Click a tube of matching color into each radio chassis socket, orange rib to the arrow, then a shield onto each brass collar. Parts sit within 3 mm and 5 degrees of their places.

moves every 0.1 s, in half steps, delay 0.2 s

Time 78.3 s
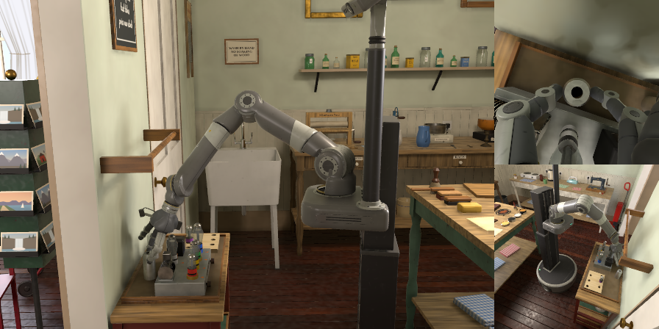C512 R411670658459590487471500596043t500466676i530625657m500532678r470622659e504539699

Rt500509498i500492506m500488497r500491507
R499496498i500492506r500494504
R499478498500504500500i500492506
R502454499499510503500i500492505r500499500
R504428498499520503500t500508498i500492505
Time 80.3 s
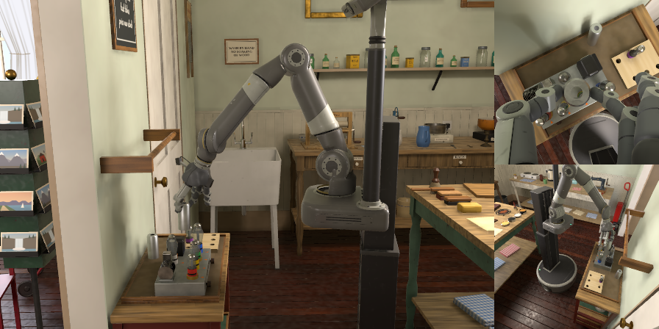C512 R447626666460589523551501586041t500466676i530599675m500531678r470608670e544497668

R510524502501506497500
hold
hold
R500500500500500500500
hold
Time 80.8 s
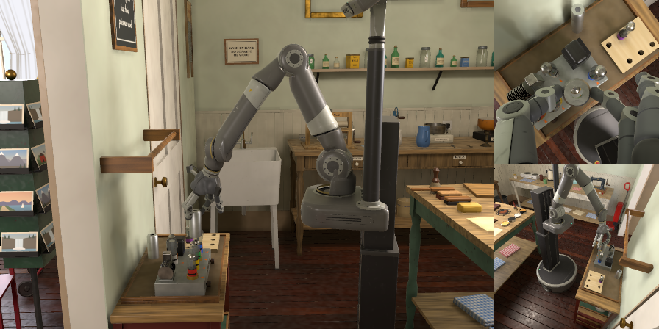C512 R454633668465590527562500579041t500466676i530599675m500531678r470608670e541497666

hold
R500526500t500512497i500501499m500482495r500502499
R500552500t500524492i500503498m500464486r500504497
R497564499501500497500t500538484m500446471r500503498
R497560495503500496500t500541481i500499500m500442466r500502499
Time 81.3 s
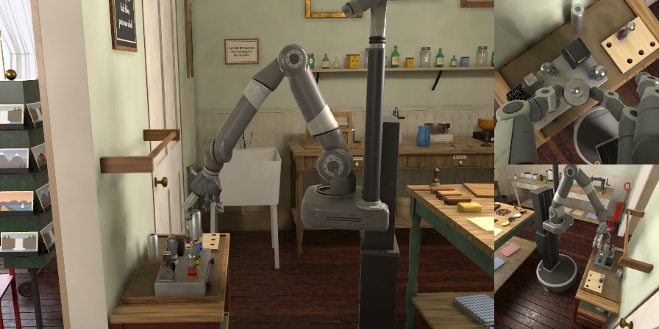C512 R454635668465590527562500579041t500466676i530599675m500531678r470608670e540498666

R495554491507500496500t500541481i500497501r500501499
R493546490509500495500i500496502m500442465r500499500
R494534492i500496502r500498501
R499522498502500499500r500495503
R503512501i500497501r500493504
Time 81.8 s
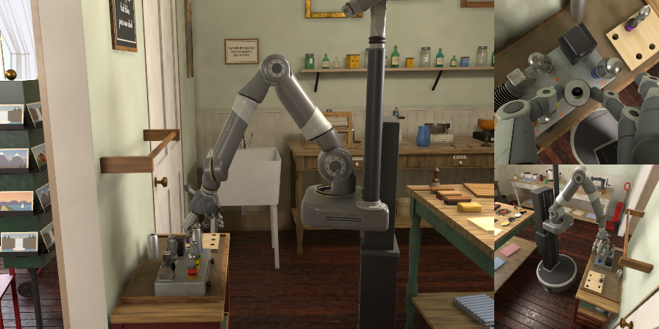C512 R453651667469590531562494579039t500468675i530599674m500530677r470609670e525506664

R501506502
R502504504
R505502506r500497502
R506502508496500502500
R506504508494500505500
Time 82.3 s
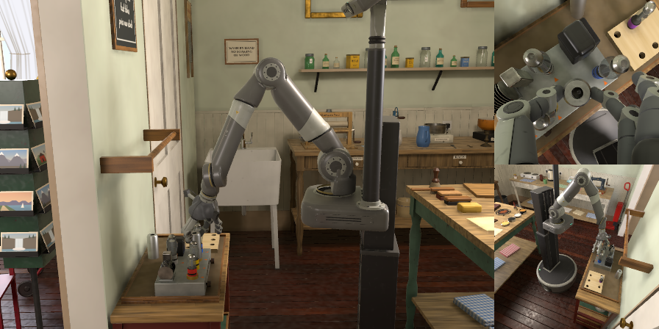C512 R453655667469590532562493579039t500468675i530594676m500530677r470602673e522508663

R505506506492500506500r500500499
R502506504494500505500
R501504502
Rm500441465r500496502
hold
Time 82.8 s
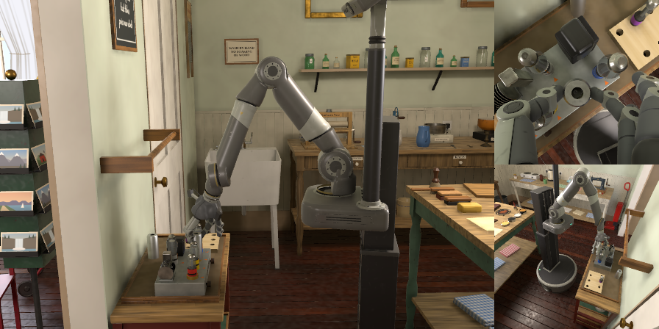C512 R454656668465590527562500579039t500468675i530594676m500530677r470599674e523508664

hold
R500508500
R500518500
R500520500
R503524501
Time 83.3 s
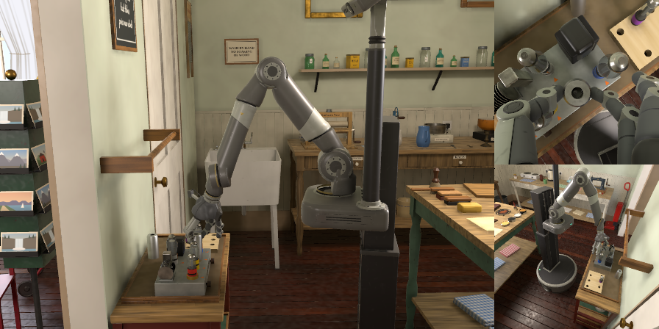C512 R454657668465590527562500579039t500468675i530594676m500530677r470596676e522508664

R501528502
R500526500
R500512500499500498500
hold
hold
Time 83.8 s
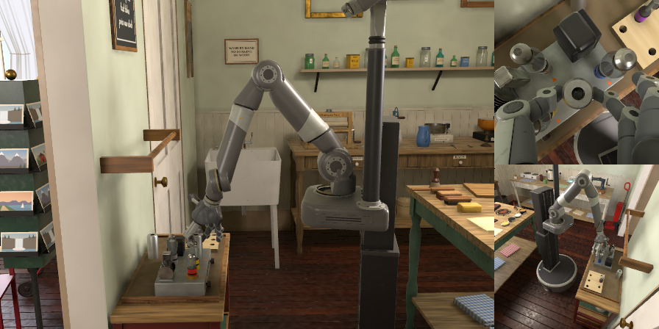C512 R454661668465590527562500579038t500469674i530594676m500530677r470595676e520510664

hold
R503504501
R501502502
R501498502
R500494500
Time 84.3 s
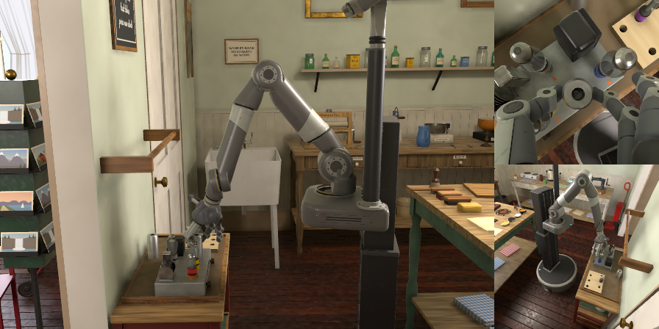C512 R454661668465590527562500579038t500469675i530594676m500530677r470595676e520510664

hold
hold
hold
R502502499t500531488m500453477r500499500
R502504499t500511497m500482495
Rt500499500m500500501r500501500
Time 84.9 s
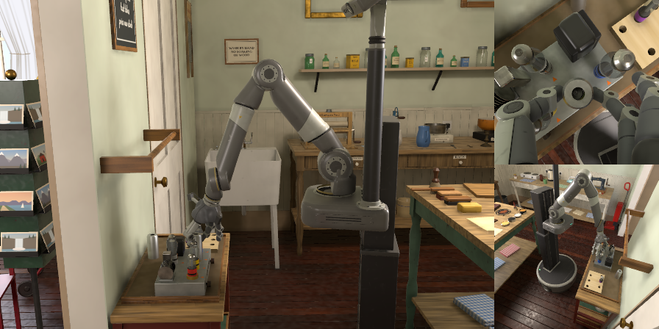C512 R454660668465590527562500579038t500469675i530594676m500531677r470595676e520510664

Rt500498500m500501500r500501500
Rt500497500m500502500
R500498500t500496500m500503500
R500482500t500491501i500514493m500508500r500514492
R501462502t500491501i500520489r500521487
R501450502t500494501i500522487m500505500r500520487
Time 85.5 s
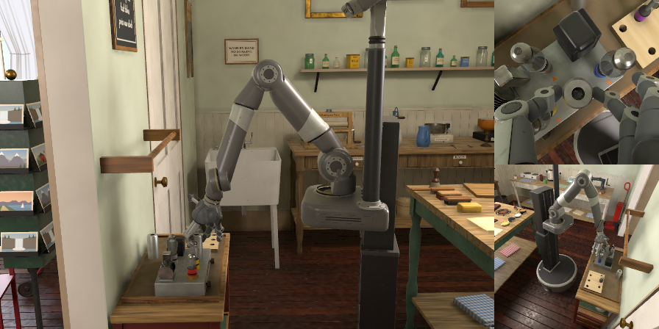C512 R454660668466590527562500579046t500465675i530594676m500534678r470596676e520510664

R500450500i500516489r500515489
R498468501i500511491r500510492
Ri500507494r500507494
Rr500505496
hold
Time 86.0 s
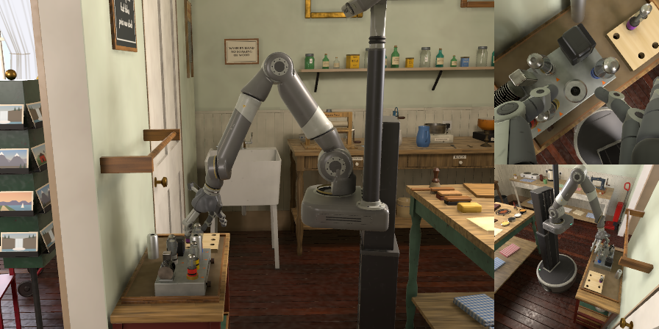C512 R454649668465590527562500579059t500458676i530620661m500540678r470620661e529504665

Rt500504500m500496500
Rt500512500m500488500
Rt500512500m500488500
Rt500512500m500488500
Rt500512500m500488500
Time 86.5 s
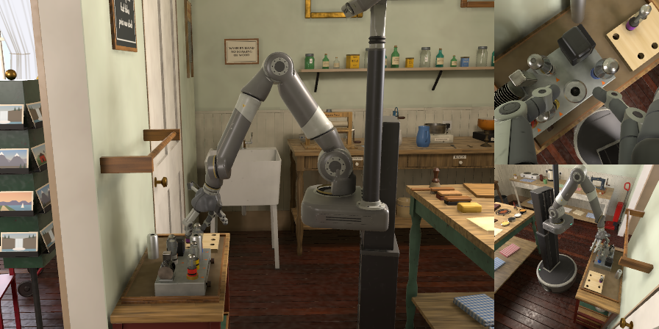C512 R454649668465590527562500579048t500463676i530625657m500534678r470625657e529504665

Rt500512500m500488500
Rt500510497i500499501m500485495r500498502
Rt500503500i500500499m500497500r500499500
Rt500507498i500499500m500490497r500499501
Rt500518493i500497503m500475488r500497503
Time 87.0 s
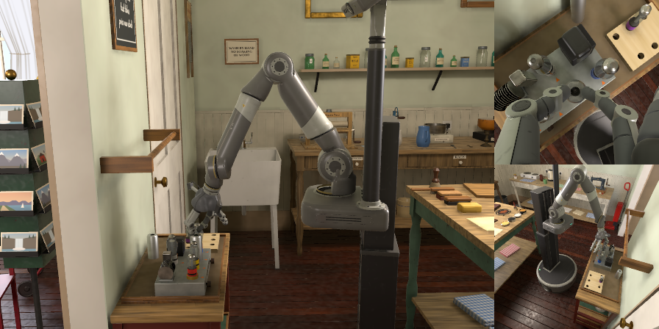C512 R454649668465590527562500579013t500479675i530624657m500515676r470624657e529504665

Rt500502499i500503497m500497499r500502498
Rt500497502m500509504r500503497
hold
hold
R500506500m500503501
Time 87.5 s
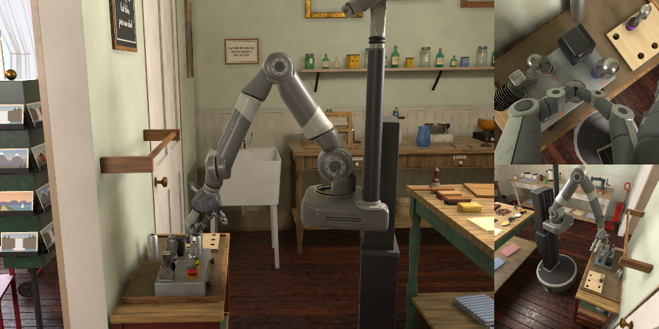C512 R454649668465590527562500579005t500483674i530623658m500512676r470623658e529504665

R500512500
R500516500
R503524501
R503530501t500498501
R503536501m500501501
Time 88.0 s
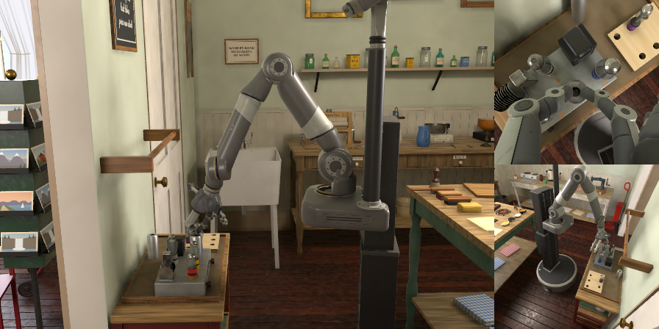C512 R454650668464590527562501579011t500482675i530624657m500516678r470625657e528504665

R503538501m500499500
R503540501t500504499i500496503m500490497r500496504
R503542501t500511496i500493506m500480492r500493506
Rt500518492i500492506m500468485r500493506
R507538505t500520491i500492506m500469482r500492506
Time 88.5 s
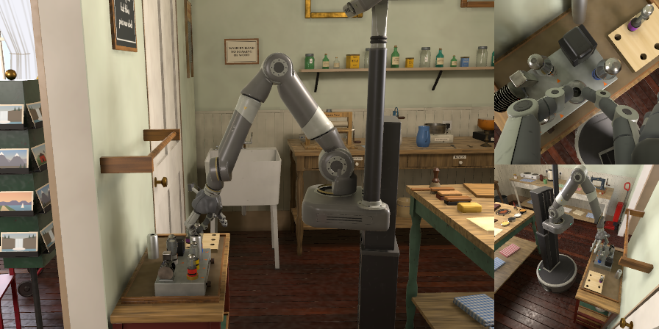C512 R454651668463589527562502579010t500483673i530622658m500516676r470624658e527505664

Rt500514496i500492506m500479489r500492506
R512532510t500510498i500492505m500484492r500492506
R512522510t500508499i500492505m500487494r500492505
R512510510t500507499i500492505m500489495r500492505
R511498508t500493505i500512492m500512505r500514489
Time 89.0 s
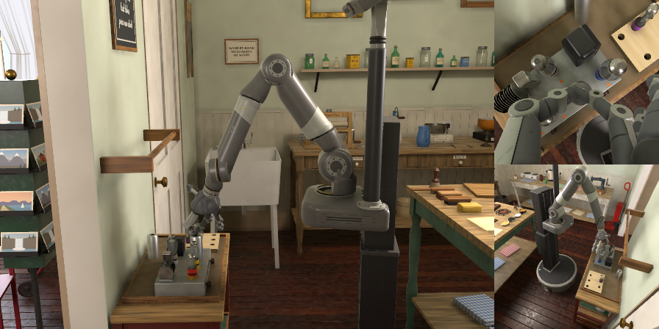C512 R452651667463589526561503579000t500488671i530610667m500506673r470612667e527505664

R507490505t500492505m500512505r500516489
R503490501t500493504i500514490r500515489
Ri500508493r500506495
Rt500499500
hold
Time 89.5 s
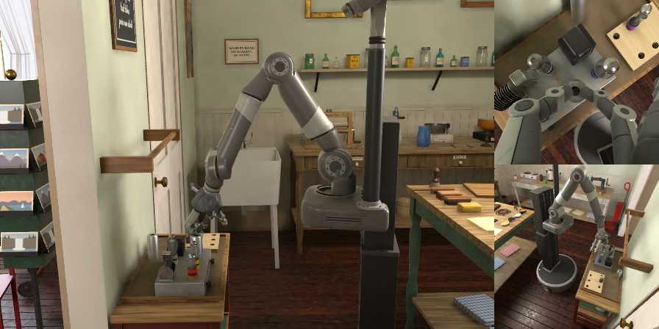C512 R454649668465590527562501579012t500481676i530621660m500516678r470623659e529504665

Rt500497500m500504500
Rt500488500m500512500
Rt500480500m500520500
Rt500480500m500520500
hold
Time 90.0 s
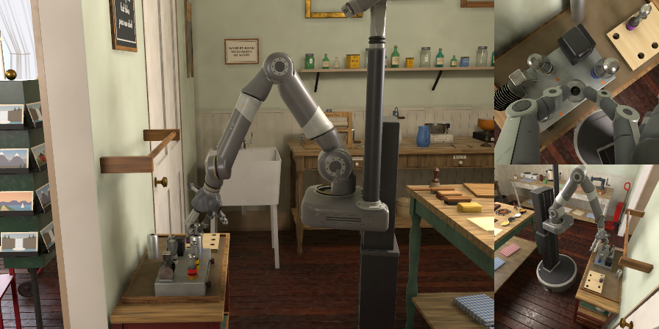C512 R454649668465590527562500579025t500475676i530624657m500523678r470624657e529504665

hold
hold
hold
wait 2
R500518500
R500536500
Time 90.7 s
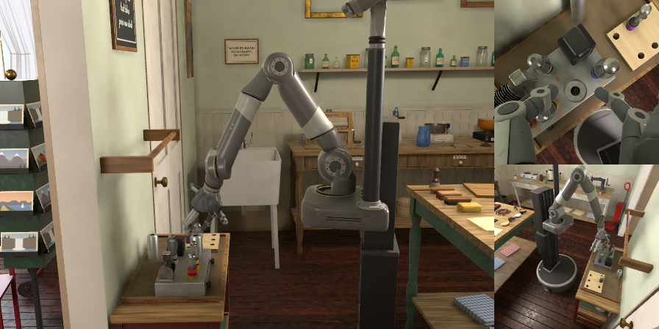C512 R454649668465590527562500579059t500458676i530624657m500540678r470624657e529504665

R498536501
R500524500
R502514499
R502510499
hold
